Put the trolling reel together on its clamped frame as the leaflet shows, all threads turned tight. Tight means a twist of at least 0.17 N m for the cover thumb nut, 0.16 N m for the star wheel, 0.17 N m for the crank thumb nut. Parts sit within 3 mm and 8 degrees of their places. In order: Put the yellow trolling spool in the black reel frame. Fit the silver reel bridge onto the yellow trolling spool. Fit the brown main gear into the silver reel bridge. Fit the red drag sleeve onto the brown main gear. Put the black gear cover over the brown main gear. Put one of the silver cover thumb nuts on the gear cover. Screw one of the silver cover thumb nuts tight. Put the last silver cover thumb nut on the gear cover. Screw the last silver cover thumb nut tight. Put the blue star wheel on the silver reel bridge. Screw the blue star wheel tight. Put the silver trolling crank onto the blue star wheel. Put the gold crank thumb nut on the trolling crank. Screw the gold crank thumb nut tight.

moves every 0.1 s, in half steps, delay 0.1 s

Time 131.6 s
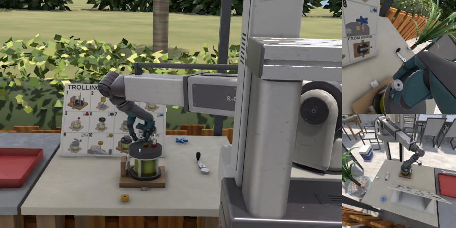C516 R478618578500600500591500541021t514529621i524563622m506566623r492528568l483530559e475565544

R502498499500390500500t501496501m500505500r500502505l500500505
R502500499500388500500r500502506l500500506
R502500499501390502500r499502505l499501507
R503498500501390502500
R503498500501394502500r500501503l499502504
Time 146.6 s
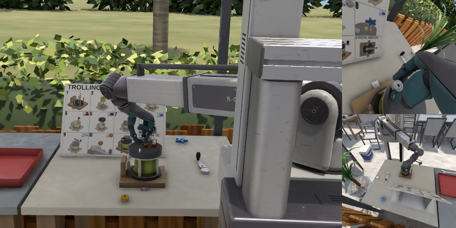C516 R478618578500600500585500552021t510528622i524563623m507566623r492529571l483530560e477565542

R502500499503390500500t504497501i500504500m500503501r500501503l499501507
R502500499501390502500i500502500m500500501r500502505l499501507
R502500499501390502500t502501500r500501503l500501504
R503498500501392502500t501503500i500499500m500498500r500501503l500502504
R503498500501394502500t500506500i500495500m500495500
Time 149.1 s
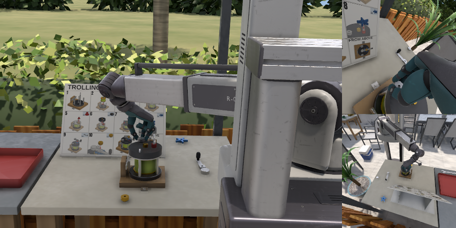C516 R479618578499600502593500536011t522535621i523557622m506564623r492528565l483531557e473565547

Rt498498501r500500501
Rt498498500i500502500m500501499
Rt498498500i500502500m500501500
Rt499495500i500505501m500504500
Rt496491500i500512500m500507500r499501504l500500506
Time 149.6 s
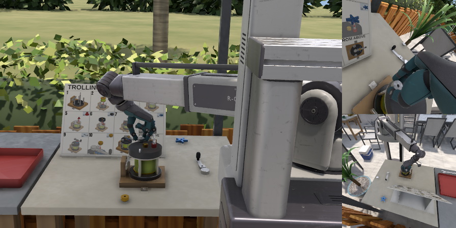C516 R479618578501600500595499530018t521530622i523561622m506566623r492528566l483531557e472565549

Rt496494500i500511500r499501506l500500508
Rt496498500i500506500m500502500l500500505
Ri500500499r500501503l500500505
Rr500501503l500500505
Rr500501503
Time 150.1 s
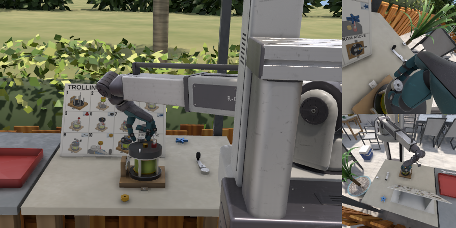C516 R479618578500600500595500531033t516524622i523572623m506572623r492529573l483531564e472565549

Rr500501503
Rl500501502
hold
hold
R501500502500456500500l500501501
R500500500500410500500
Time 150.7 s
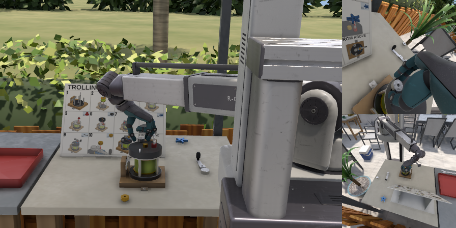C516 R479618578500600500595500531032t516524622i523571623m506571623r492531578l482531569e472565549

R500498497500392500500l500501502
R500498497501390502500
R502498499501392502500
R502500499501390502500t499502500m500498500
R502500499500390503500t499505500i500497500m500495500
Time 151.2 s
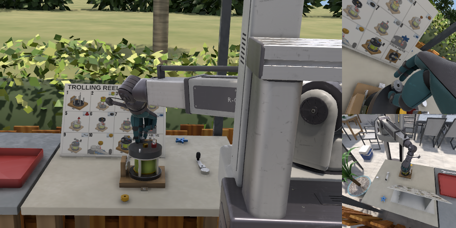C516 R478618577501600499521501598032t516524622i523571623m506571623r492531578l482532570e491565533

R504498499500390503500t500508500i500493500m500492500
R503498500500394503500t500510500i500490500m500495500
R504498502501402502500t500501500i500496500m500495500
R503498503503436503500t500498500i500496500m500499500
R502498506501480504500t498508497m500496498
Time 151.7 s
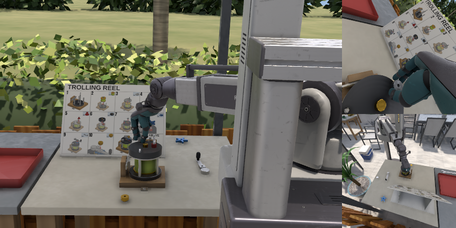C516 R478618577502600500433501574020t517529623i523563623m506564623r492531578l482532570e513564538

R503500503498532501500t500524491i499492498m500491496r500499497l501500497
R503500503498576501500t503533485i498487496m499485493r500499496l502499496
R500500503498598501500t504535483i498485495m499484492r500499496
R501500504500604500500m499482491r500499496l502499496
R504498505502608499500m499480491r500499496l501499496
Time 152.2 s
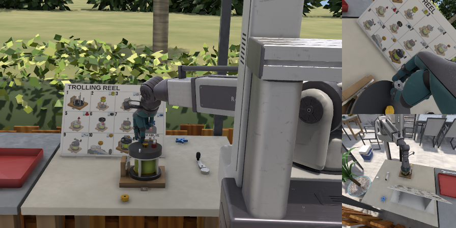C516 R478618577500600498479502598014t512532621i524557622m507565623r492530575l483531566e507565534

R505500506502610499500t510532485i497491497r500499496l501499496
R508500506500612497500t512529486i497494498m497479491r500499496l501499496
R512498505500610497500t509526488i498498499m496481492r500499496
R514498501499612498500t499516493i499498500m495480492r500499496l500500498
R510500494499610498500t496509496i499494498m497486494
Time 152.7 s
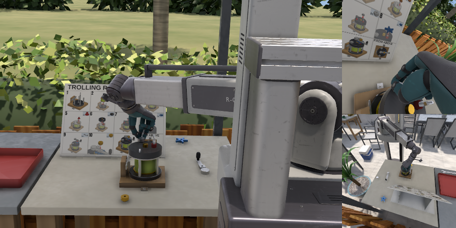C516 R478618579499600501573500569000t524549615i522556621m508562622r492528569l484530560e482565538

R503500492497576497500t495503499i500496499m499491496l500501501
R499502493496532498500t492491503i501506501m500500499r500500503l500500504
R499502493t490478506i501511501m500508500r499503507l499501507
Rt490474507i501514502m500509501r499503507
Rt488470507i500510501m500508501
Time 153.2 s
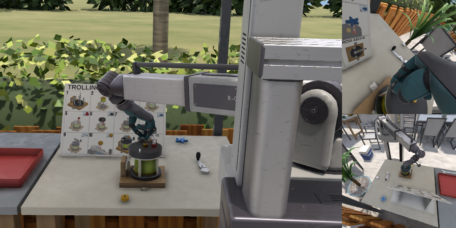C516 R479617579500600502596499529003t525546615i523563622m507566622r492530573l482530564e472565549

Rt486469506i500505500r500501503l500501502
Rt484468506m500501500r500501503l500502505
Rt492488502r500500502
Rt501505500
Rt504510500
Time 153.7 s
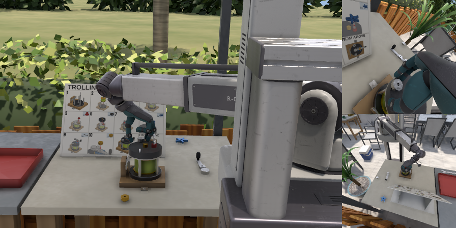C516 R478618577500600501595500530043t510513623i524571623m507572623r491531578l482532570e471565548

Rt504509499
hold
R501500502500498500500
R501500502500474500500
R501500502500438500500
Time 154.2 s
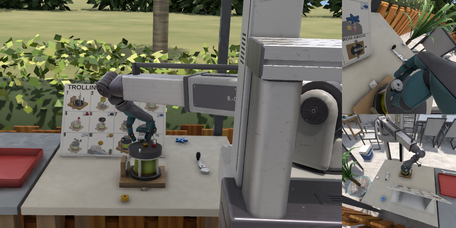C516 R478618578500600501595500530032t515524622i524571623m507572623r491531579l482532570e471565548

R502498499500416500500
R502498499500412500500
R500500500500412500500
R500500500500412500500i500501500m500499500
R502500499500412500500t500503500i500497500m500495500
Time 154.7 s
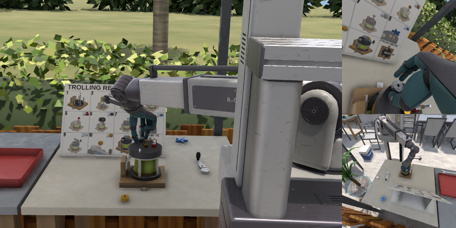C516 R478618578501600500552500585032t515524622i524571623m507572623r491531579l482532570e485565536

R503500497501412502500t500507500i500493500m500492500
R504500499501412502500t500510500i500490500m500494500
R503500500501414502500t500504500i500496500m500494500
R503498503501440502500t500499500i500496500m500500499
Rt500509497i499497499m499494497r500500498
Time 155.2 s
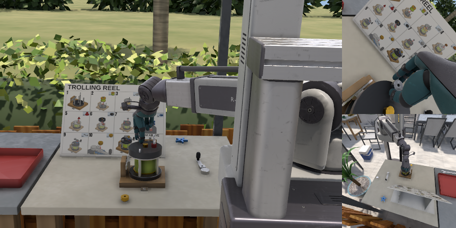C516 R478618577502600500472500596019t516530622i524563623m507565624r491531579l482532570e505565533

R501500502500526503500t502524491i498490497m499488495r500499496l501499497
R501502502498576501500t503532486i498486496m499484494
R503500503498602501500t504528488i498488497r500499496l502499496
R502500506501608502500t507530486i498486496m499482492r500499496l502500496
R505500506502610499500t507531484i498487495m499479490r500499496l502500496
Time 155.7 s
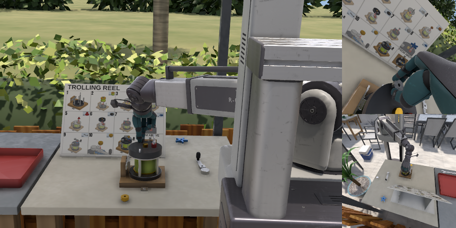C516 R478618577499600500518500598014t513532621i523558622m506565624r492530575l483531566e497565532

R508500503499612498500t507528487i498491497m499482492r500499496l501499496
R510500502499612498500t503521491i499497499m499484493r500499496l500499496
R511498498499610498500t499515494i499500500m499482492l501500497
R512498495497578497500t497503499i500502501m500492497r500500499l501500500
R509498492496532498500t497496501i501501500m500501500r500501502l500500502
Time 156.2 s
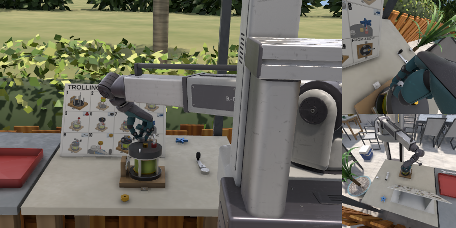C516 R478618579500600502593500538002t522541619i522552620m507565623r492529570l484531560e474565545

R505498490497508500500i501502500
Rt496496500i501503500m499502500
Rt496496501l500501501
Rt496495501i500504501m500502500
Rt496492501i500509502m500506500r500500501l500501502
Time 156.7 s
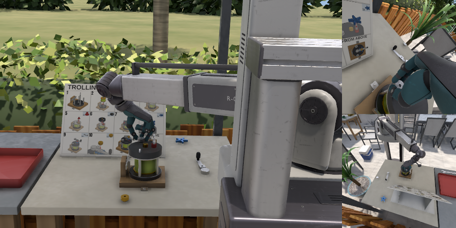C516 R478618579500600501595500531011t520535620i524554620m506568624r492530572l483531562e471565549

Rt495489501i501516502r500501503l500500502
Rt495489501i500517501m500502499l499500502
Rt497494501i499512501m500499499r500501503l499500502
Rt499499501i499502501r500501503l499501506
Rt500502500i500497500l500501506
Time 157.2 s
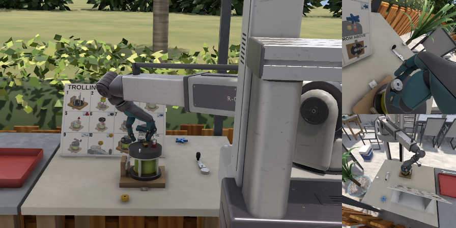C516 R478618577500600501595500531036t515522622i524574623m507572623r492531575l482531564e472565548

hold
hold
hold
R501500502500454500500
R501500502500408500500
R502498499500392500500
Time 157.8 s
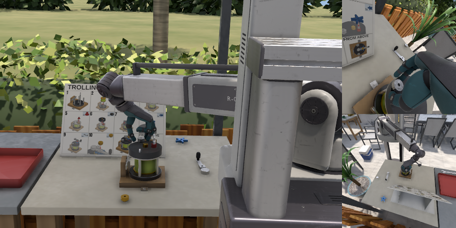C516 R478618578500600500590500543032t515524622i524571623m507572623r492532578l482532570e473566546

R500498497500390500500m500499500
R502500499500390500500t500504500i500497500m500495500
R502500499501390502500t500508500i500494500m500492500
R503500500501390502500t500510500i500491500m500490500
R504498499501396502500t500504500i500492500m500495500
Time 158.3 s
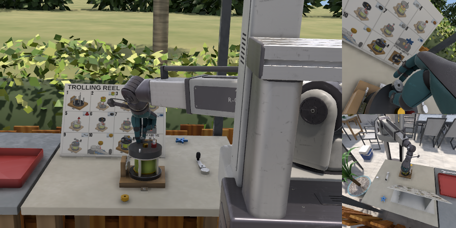C516 R478618577501600499511501599025t515527622i524568623m507567623r492532578l482532570e496565533

R504496502503438503500t500498500i499497500m500501500
R503498503503486503500t499501499i499501500m500497499
R501500502500542503500t500516495i499495499m499491497r500499498l500500499
R501502502498586501500t502527490i498489497m499486495r500499496l501499497
R503500503500606500500t504528488i498487496m499483493l502499496
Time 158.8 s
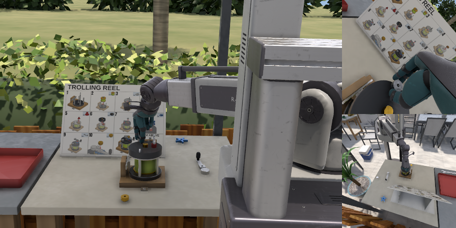C516 R478618577500600500476500597018t515530622i523562623m507565623r492532578l482532570e505565533

R504500505500610500500t505529487i498488496m499481492r500499496l502499496
R507500505500610500500t505525489i498491497m499481491r500499496l502500496
R508498503499610498500i498493498r500499496l501499496
R511498501499612498500t505525488m497478489r500499496l501499496
R513498497497604497500t501519492i499497499m496481492l501500498
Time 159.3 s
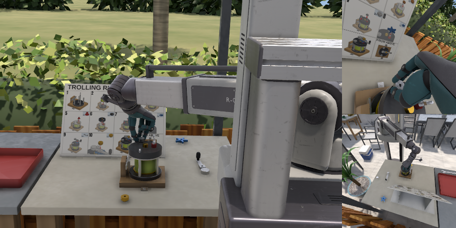C516 R477618578499600501561500579012t515534621i523555621m509566624r492530573l484531564e480565538

R510498494497564497500t496502500i500501500m499495499r500500501l500501501
R505498490496524498500t493489504i501503501m501503501r500501502
R502500490497504500500t492488504i501502500m501504501l500500502
Rt492488503i500502500m501504500
Rt492489503i500502500m501503500l500500501
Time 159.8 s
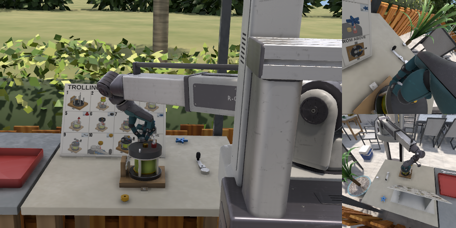C516 R479618579500600501595499530003t525542618i523555621m509565624r492530572l484531562e472565549

Rt491491501i500503500m501504500
Rt491489501i500509501m499506500r500500502l500500502
Rt493490500i500513501m498504499r499501503l499501504
Rt497494500i500514501m498501499r499501503l499501504
Rt501499500i500506500m498499499r499501503l499501504
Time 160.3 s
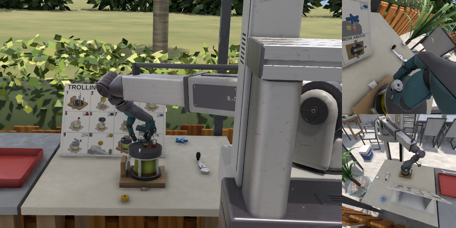C516 R479618578500600501595499530027t514526622i523564622m509572624r492530574l483530564e471566549

Rt502502501i500500501m499499500
R501498502l500501502
Rt501501500i500498500l500501502
Rl500501502
hold
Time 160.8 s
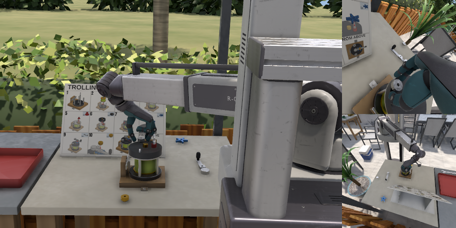C516 R479618578500600500595500530032t514524622i523571623m507571623r491532578l482532569e472565549

hold
R501486502
R501472502
R501464502
R504466502
R504478502
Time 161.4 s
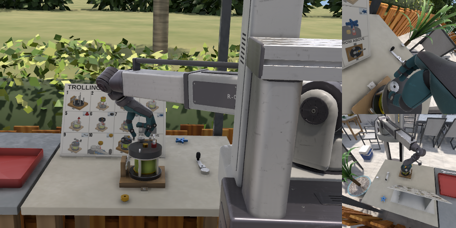C516 R478613578500600500595500530032t515524622i523571623m507571623r491532578l482532570e472561549

hold
hold
hold
R501500502
R504500505501498502500t500498500i500502500m500502500
R517496514508488506500
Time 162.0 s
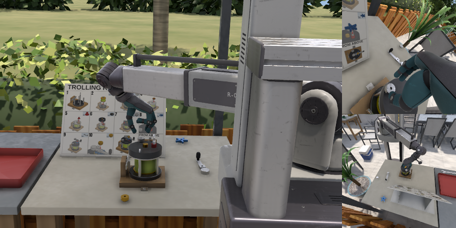C516 R479610578500600500595500531032t515524622i523571623m507571623r491532578l482532570e472559548

R536496527515474511500
R558502540525462513500
R577508550533454514500
R587512552535454510500
R588516551532456504500
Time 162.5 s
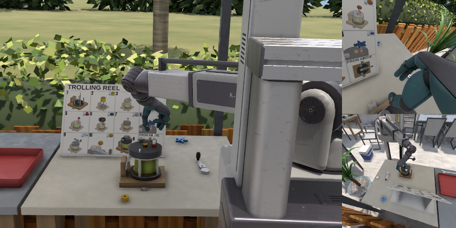C516 R492611588487597518581500558036t515522622i523573623m507573623r491532578l482532570e492560542

R590520547525460495500
R593522544519462489500
R595522540515462484500
R595524534511464482500
R597526530508464482500
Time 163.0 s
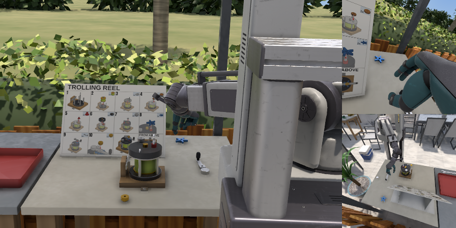C516 R516617600485594530553482583036t515522622i523573623m507573623r491532578l482532570e523570539

R599526526508464482500
R600528522506464482500
R599530518499464480500
R600532515487464479500
R600534512480464480500
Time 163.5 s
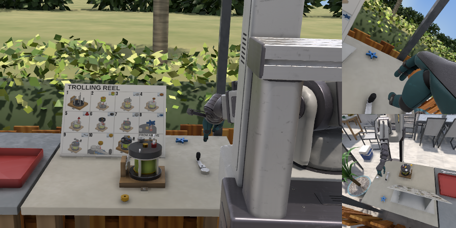C516 R543625605492596527518474595036t515522622i523573623m507573623r491532578l482532570e551577541

R596536510473460481500
R589540508469458482500
R566540504474468491500
R541536502482480497500
R521522500490490498500
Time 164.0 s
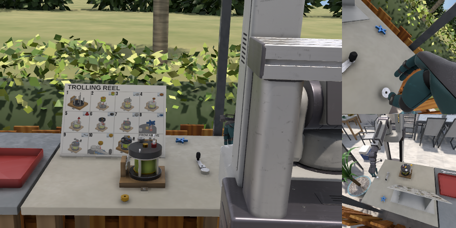C516 R564635606499600504485495599036t515522622i523573623m507573623r491532578l482532570e574579553

hold
hold
hold
R494524502499500498500
R489548502
R491552502
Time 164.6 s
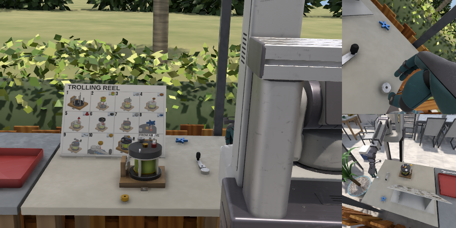C516 R566639606500600500481500598036t515522622i523573623m507573623r491532578l482532570e576582556

R497544500
R500526500
R501508502
hold
Rt500502500m500498500
